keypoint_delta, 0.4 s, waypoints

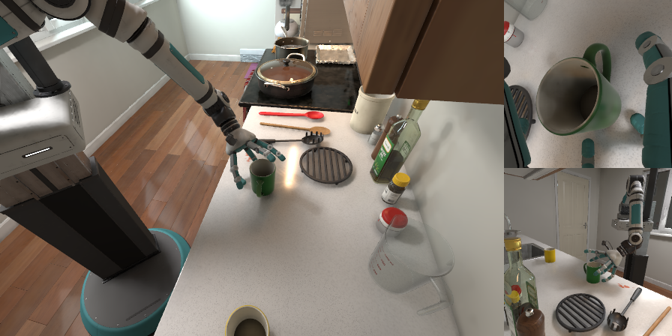R -7 525 489, 50 63 -60, -41 78 48, 150, tips 0 -118 127, 85 -28 147, 38 53 147, -39 53 146, -86 -28 147. Camera 1499, -4 72 69, 100 5 0

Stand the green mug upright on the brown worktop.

R479457527502499498495504503t500500500i500500500m500501500r500500500l500500500
